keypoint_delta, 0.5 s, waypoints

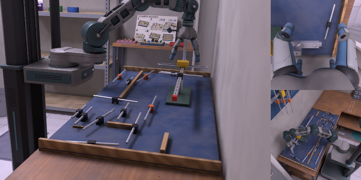R 281 298 1626, 0 100 0, 84 0 55, 160, tips 0 -95 156, 94 0 158, 0 94 158, -94 0 158. Base. Camera 445, 1 29 96, 100 -3 0

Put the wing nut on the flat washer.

R493484507534501513466501488t500526501i479500500m500479500r521500500 B500500500
